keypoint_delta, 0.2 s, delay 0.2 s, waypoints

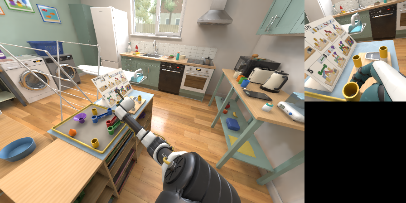R -234 481 664, -71 64 29, 38 0 92, 30, tips 15 23 124, 24 68 125, 6 68 125, -10 42 56, -22 42 51. Base. Head -57 31. Camera 1419, 3 56 83, 100 -6 0

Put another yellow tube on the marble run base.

R540500530505500513495500487t501514496i499492498m500493498r501499500l501499501 B500501499 E502500
